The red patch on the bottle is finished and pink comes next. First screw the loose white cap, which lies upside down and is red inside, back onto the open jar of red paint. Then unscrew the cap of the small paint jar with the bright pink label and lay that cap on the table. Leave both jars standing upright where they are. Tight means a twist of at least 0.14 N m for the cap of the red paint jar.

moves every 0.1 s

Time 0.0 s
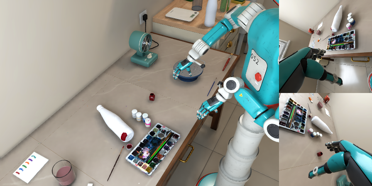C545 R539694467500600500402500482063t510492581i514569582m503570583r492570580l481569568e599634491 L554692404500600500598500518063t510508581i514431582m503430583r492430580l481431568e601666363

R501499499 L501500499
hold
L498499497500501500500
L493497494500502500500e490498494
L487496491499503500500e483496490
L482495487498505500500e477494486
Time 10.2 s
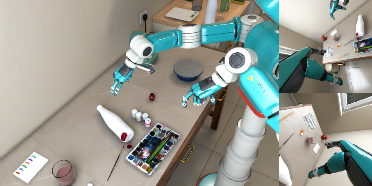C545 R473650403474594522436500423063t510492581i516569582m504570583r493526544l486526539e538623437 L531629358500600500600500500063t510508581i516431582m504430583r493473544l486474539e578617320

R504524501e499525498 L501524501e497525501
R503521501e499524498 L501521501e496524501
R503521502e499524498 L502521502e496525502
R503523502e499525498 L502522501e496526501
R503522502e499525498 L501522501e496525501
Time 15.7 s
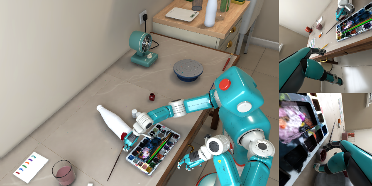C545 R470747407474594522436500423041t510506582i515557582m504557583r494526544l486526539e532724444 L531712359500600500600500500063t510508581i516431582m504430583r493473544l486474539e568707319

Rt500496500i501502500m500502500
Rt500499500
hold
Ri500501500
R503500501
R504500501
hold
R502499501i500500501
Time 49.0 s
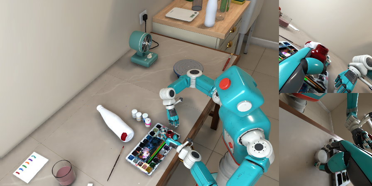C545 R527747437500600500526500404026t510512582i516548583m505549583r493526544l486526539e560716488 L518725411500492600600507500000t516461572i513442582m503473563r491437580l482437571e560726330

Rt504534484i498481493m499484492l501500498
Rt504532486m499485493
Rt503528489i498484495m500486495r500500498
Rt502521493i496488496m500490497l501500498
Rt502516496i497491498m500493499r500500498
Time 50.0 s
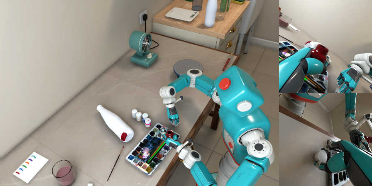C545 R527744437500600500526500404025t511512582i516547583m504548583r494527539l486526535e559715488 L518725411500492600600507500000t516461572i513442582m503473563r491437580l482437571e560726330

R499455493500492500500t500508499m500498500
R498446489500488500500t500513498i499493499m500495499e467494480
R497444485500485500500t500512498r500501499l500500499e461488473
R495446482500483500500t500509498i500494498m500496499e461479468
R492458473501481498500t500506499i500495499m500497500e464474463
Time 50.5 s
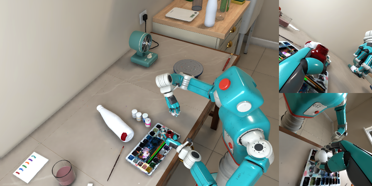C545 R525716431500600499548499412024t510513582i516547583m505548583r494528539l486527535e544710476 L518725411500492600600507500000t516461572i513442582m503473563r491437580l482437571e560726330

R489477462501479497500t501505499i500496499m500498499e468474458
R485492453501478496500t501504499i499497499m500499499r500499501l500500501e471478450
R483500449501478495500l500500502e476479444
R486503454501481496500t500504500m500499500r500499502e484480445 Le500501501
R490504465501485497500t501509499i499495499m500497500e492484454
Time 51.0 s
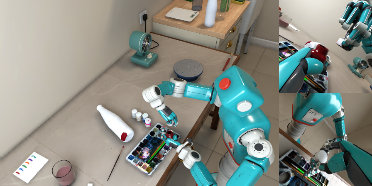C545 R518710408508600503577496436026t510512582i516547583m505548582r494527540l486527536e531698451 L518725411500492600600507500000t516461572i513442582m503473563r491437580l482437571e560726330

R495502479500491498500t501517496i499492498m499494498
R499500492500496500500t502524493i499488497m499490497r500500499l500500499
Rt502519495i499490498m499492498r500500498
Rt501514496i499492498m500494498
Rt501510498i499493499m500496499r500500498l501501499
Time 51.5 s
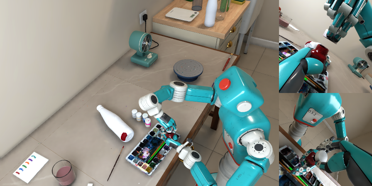C545 R517711403509600505582496443024t510514582i516546583m504548583r494527539l485527536e531695443 L518725411500492600600507500000t516461572i513442582m503473563r491437580l482437571e560726330

Rt500507499i499494499m501497499l501501499
Rt500506499i499496499m500498499r500501499
R502501501t500505499m500499500r500501501l500499500
Rt501504499i500497499r500500502l500499501
Rl500499502
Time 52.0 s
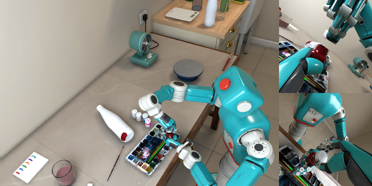C545 R517711403509600505582496443025t510512582i515546583m504548583r494528539l486527535e531696443 L518725411500492600600507500000t516461572i513442582m503473563r491437580l482437571e560726330

Rt501507499i500496499m500497499
Rt501513498i499494499m500495499
R503500501t501517496i499491498m500493498r500500499l500500499
R503502501t501517496r500500498
R502505500t501513497i499492498m500494498
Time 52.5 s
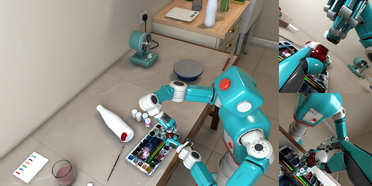C545 R517712403509600505582496443024t510513582i516546583m504548583r494527539l486526536e531696444 L518725411500492600600507500000t516461572i513442582m503473563r491437580l482437571e560726330

R502508499t501510498i499493498m500496498l500500499
R503510499500500499500t500508499i499495499m500497499r499501499l500501499
R503509500t500506499i499496499r499501500
R502507500500501500500t500505499m500498500r500500501l500500501
R502505500500502501500i500497500r500499502
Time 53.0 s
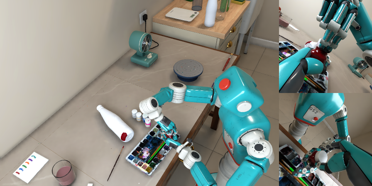C545 R517716402509599505582495443025t510512582i516546583m504548583r493528538l486527535e530699445 L518725411500492600600507500000t516461572i513442582m503473563r491437580l482437571e560726330

R503504501500506501500r500499502
R502502501501518501500t501509499i500495499m500497499
R501501500503532501500t502508499
R501500500504544502500t503507499i499496499e508497530
R501500501504551502500t503505499i499497499m500498499
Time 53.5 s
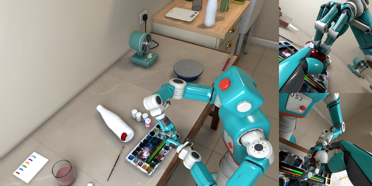C545 R517717402509599505550500414025t509512582i516546583m504548583r493527540l485527536e532699455 L518725411500492600600507500000t516461572i513442582m503473563r491437580l482437571e560726330

R501500501504553502500m500498500l501500501
R500500500504554502500
R500500500505554503500t502510499i499493499m500494499
R501500500505554503500t503516497i498490498m499491498r500501499l500500499e510481509
R501500501504555502500t503519495i498489497m499490497r500500498
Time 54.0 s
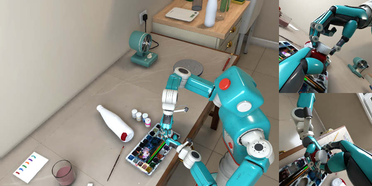C545 R517718402508600505457508410024t510513582i516547583m504548583r493527540l486527537e538693466 L518725411500492600600507500000t516461572i513442582m503473563r491437580l482437571e560726330

R501499501504555502500t502515497i498491498m500493498
R501499500504555502500t501511498i499492498m500495498r500500498l500500499
R501500500504555502500t500508499i499493499m500496499
R501500501504554502500t500506499i499494499m500497499r500501500
R501500501505554503500t501505499i499495499m500498499e496482466
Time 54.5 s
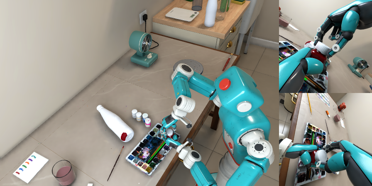C545 R517718403509600504401509488025t510513582i516547583m504548583r493527538l486527535e538683457 L518725411500492600600507500000t516461572i513442582m503473563r491437580l482437571e560726330

R502500501505555503500t501504499r500500502l501500501
R502500501505555502500t500504499i499496499e504479460
R502500501504554502500t500504500m500499500r500499502l500500502e511476459
R502499501504551503500t499505499
R502499501503541503500t500511498i498494498m500497499e502498473
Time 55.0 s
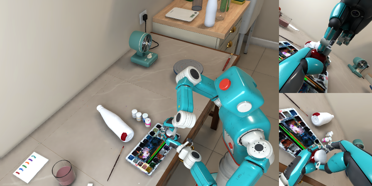C545 R517717403508600505435502576026t510511582i517546583m504547583r493527541l486526537e541673437 L518725411500492600600507500000t516461572i513442582m503473563r491437580l482437571e560726330

R502500501502528502500t500511498i498494499m500496499r500500499l500500499
R502500501501514501500t501509499i499495499m500497499
R502500502500505500500t501510498i499494499m500497499
Ri499495499r500501499
Rt501508499m500499500
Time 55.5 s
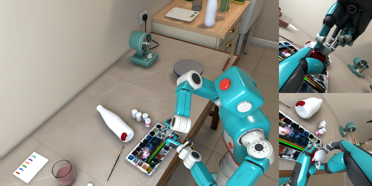C545 R517717403508600505458499591025t511512582i516546583m504546582r493527540l485526536e541673433 L518725411500492600600507500000t516461572i513442582m503473563r491437580l482437571e560726330

Rt500505499i499497499
Rt500502500i500499500r500499500
Rt500499500i500501500m500501500
Rt500497500i500503500m500503500
Rt500496500i500505500m500506500
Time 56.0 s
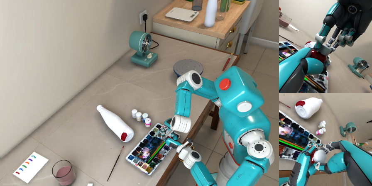C545 R517717403508600505458499591028t511509582i516547583m504547583r493527539l485526536e541673433 L518725411500492600600507500000t516461572i513442582m503473563r491437580l482437571e560726330

Rt499495500i500508500m500507500r500500501l500500501
Rt499497500l500499502
Rt499500500i499504500m500503500l501499503
Rr500500501l501499502
R501499500500499500500r500500501
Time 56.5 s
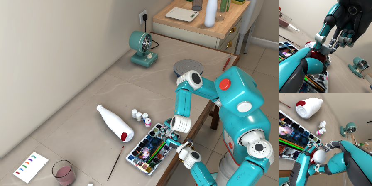C545 R517718403508600505457499590039t510506582i516555583m504554583r493527541l486525538e541673433 L518725411500492600600507500000t516461572i513442582m503473563r491437580l482437571e560726330

R501499500499496500500r500500501l500500501
R501497501496484500500r500500501
R501495501493469501500r500500501
R501495501492456501500r500500501
R501496501493447501500r500500501
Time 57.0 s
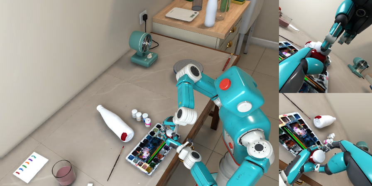C545 R517716403507600499419506558038t510507582i516555583m504554583r494527542l486525539e542672442 L518724411500492600600507500000t516461572i513442582m503473563r491437580l482437571e560726330

R501498501495443501500r500500501e503507541
R501499501496442502500r500500501
R501499501496442502500
R501499501496442501500
R501500500497442501500e501525528
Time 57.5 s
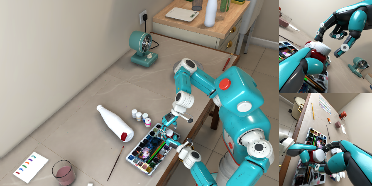C545 R517716403507600498410506456038t510507582i516555583m504554583r494527543l486525539e542680463 L518725411500492600600507500000t516461572i513442582m503473563r491437580l482437571e560726330

R501500500497442502500
R501499500496442502500
R501500500496442502500
R501500500497441502500
R501500500497441502500
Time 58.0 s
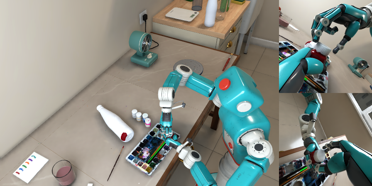C545 R517716403507600498494499400038t510507582i516555583m504554583r494527543l486525539e539692467 L518725411500492600600507500000t516461572i513442582m503473563r491437580l482437571e560726330

R502501499496441502500e482513474
R502502499496443501500
R502503500497453501500
R502503500498466501500
R502502500499481501500
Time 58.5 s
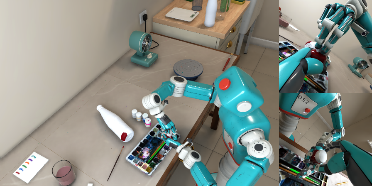C545 R517717403507600498569493428038t510507582i516555583m504554583r494527543l486525539e532697454 L518725411500492600600507500000t516461572i513442582m503473563r491437580l482437571e560726330

hold
hold
hold
Rt500505500i500497500m500495500
hold
Ri500497500m500495500
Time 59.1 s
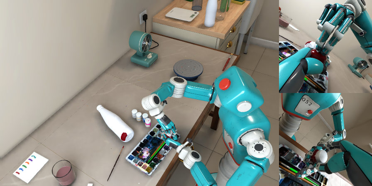C545 R517717403507600498571494430032t510510582i516553583m504551583r494527543l486525539e532697453 L518725411500492600600507500000t516461572i513442582m503473563r491437580l482437571e560726330

Rt500504500i500495500m500498500
Rt500504499i500497499m500497499
Rt502521494i499490498m500489497r500500499l500501499
Rt504534483i498483494m499482492r500500498l501500498
Rt503529488i499486496m499484494
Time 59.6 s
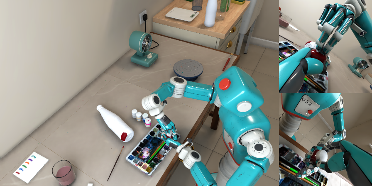C545 R517717403507600498571494430023t511516581i515548582m504550583r494527542l486526538e532697453 L518725411500492600600507500000t516461572i513442582m503473563r491437580l482437571e560726330

Rt502527489i499485496m500483494r500500498l501500498
Rt501523491i499487497m501484495r500500498
Rt500518494i499491498m501488497l500500498
Rt499514496i499494499m500491497r500500498
R502500500500505500500t499509498i499496499m499493498
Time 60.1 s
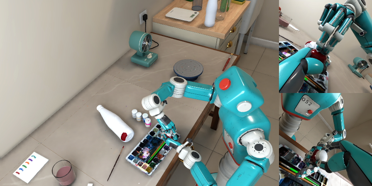C545 R517717403507600498570494429023t511515582i516548583m505549583r494526539l486526536e532697453 L518725411500492600600507500000t516461572i513442582m503473563r491437580l482437571e560726330

R502500500501515500500t498507498i499498499m499494498r500500498l500501499e503498509
R502499500502528500500t499505499i499499500m500495499r500501499
R501500501503541500500t500504499
R501500501503549499500t501507499i499498500m500494499r500501501e515493528
R501500500503552499500t502512497i499494499m499491497r500501500
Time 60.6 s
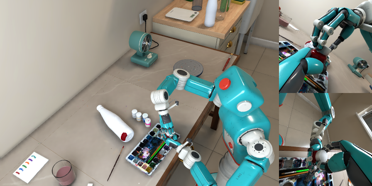C545 R517717403507600499512498401025t509515582i516549583m505550583r494527539l486527535e536695464 L518725411501492600600507500000t517461572i513442582m503473563r491437580l482437571e560726330

R501499500503553499500t502514497i499493499m499490497
R501499500503554499500t501516496i499492498m499489496r499501499l500501499
R501499500503554499500e510480503
R501500500503553499500t500514496r500500499
R501500500503553499500t500512497i499494499m500491498r500500499
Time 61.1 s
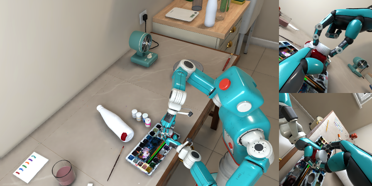C545 R517717403507600498425504434023t510515582i516548583m504549583r493528538l486528534e542686468 L518725411501492600600507500000t516461572i513442582m503473563r491437580l482437571e560726330

R500499499503554499500t500511497i499495499m500492498
R500499500503554499500t500510498e497476471
R501499500503554499500t499508498i499497499m500493498
R501499500503553499500t499506499i499498500m500494499
R501500500504552499500t499507498m500494498r500500501l500500501e497487461
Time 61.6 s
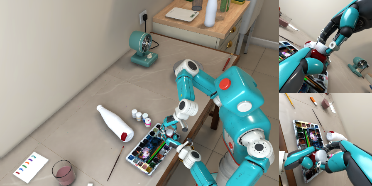C545 R517717403507600498401508515025t509514582i516548583m504549583r493528537l486528534e542675453 L518725411501492600600507500000t516461572i513442582m503473563r491437580l482437571e560726331

R501500501503546499500t501508498i499497499
R502499500502534500500t503509498i499496499
R502499500501521500500t505510498m500496499
Rt506513497i499494499m500495498r500500499l500500499
R501500501t507516496i499493499m500493498
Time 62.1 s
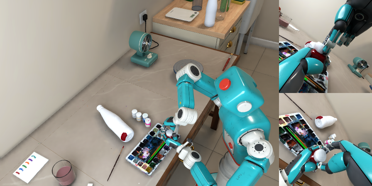C545 R517717403507600498423507564023t507515581i516548583m504547582r493528537l485528534e542672443 L518724411500492600600507500000t517461572i513442582m503473563r491437580l482437571e560726330

R501500501500500500500t508517496i499492499
Rt508518495i498491498m499492498
Rt504509498i499496499m500496499
Rt500499500i500500499m500501500
Rt500498500i500502500m500503500
Rt500496500i500505500m500504500
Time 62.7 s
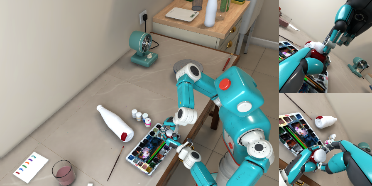C545 R517717403507600498423506564026t506513582i516549582m504548582r493528537l485528534e542672443 L518724411500492600600507500000t517461572i513442582m503473563r491437580l482437571e560726330

Rt502494500i500507500m500506500r500500501l500500501
Rt503494500i500504500r500498502l500500502
Rt503496500r500499504l500499502
Rr500499502l501499503
Rm500501500r500500502
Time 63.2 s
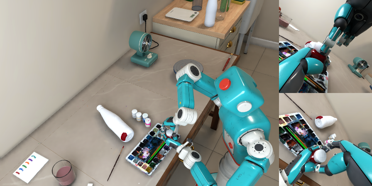C545 R517717403507600498423506564037t509507582i516554583m504554582r493527540l486527537e542672443 L518725411500492600600507500000t517461572i513442582m503473563r491437580l482437571e560726330

R501499500500499500500l500500501
R500499500500490499500r500500501l500500501
R500498500501475497500r500500501l500500501
R499497500500460496500r500500501
R499497500498448496500r500500501l500500501e500510531
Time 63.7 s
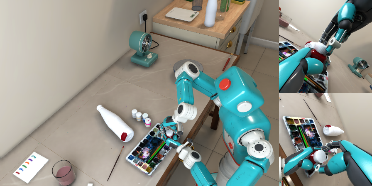C545 R516717402511599502404511526038t509507582i516554583m504555582r493527542l486526538e541674448 L518725411500492600600507500000t517461572i513442582m503473563r491437580l482437571e560726330

R500498501495443497500r500500501
R501499501494441498500r500500501
R501500501493441499500r500500501l501499501
R501500501493441499500
R501500501493441499500
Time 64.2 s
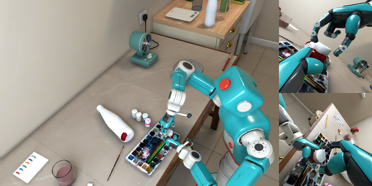C545 R516716403513599503433511427038t509507582i516554583m504555582r493527543l486526539e541685465 L518725411500492600600507500000t517461572i513442582m503473563r491437580l482437571e560726330

R501500500493441499500e492522502
R501500500493441499500
R501501499493440499500
R502503499493447499500
R502504499495458499500
